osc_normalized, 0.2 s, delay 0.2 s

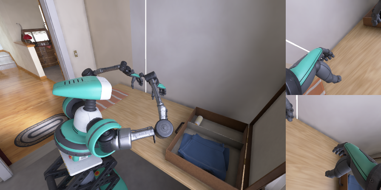R 586 -118 262, 1 5 -100, 100 6 1, 73, tips 15 3 125, 21 91 126, 4 91 125, -13 92 121, -28 93 108. L 583 111 261, 1 -6 -100, -100 7 -1, 72, tips 15 -3 125, 21 -90 125, 4 -90 125, -13 -91 121, -28 -92 108. Base. Camera -85 -710 785, 58 65 -50, 74 -67 -1

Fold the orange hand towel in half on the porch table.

[0.000, 0.000, 0.000, 0.000, 0.000, 0.000, -0.54, 0.000, 0.000, 0.000, 0.000, 0.000, 0.000, 0.000, 0.000, 0.000, 0.000, 0.000, 0.000, 0.000, 0.000, 0.000, 0.000, 0.000, 0.000, 0.000, 0.000, 0.000, -0.50, 0.000, 0.000, 0.000, 0.000, 0.000, 0.000, 0.000, 0.000, 0.000, 0.000, 0.000, 0.000, 0.000, 0.000, 0.000, -0.090, 0.343, 0.041]
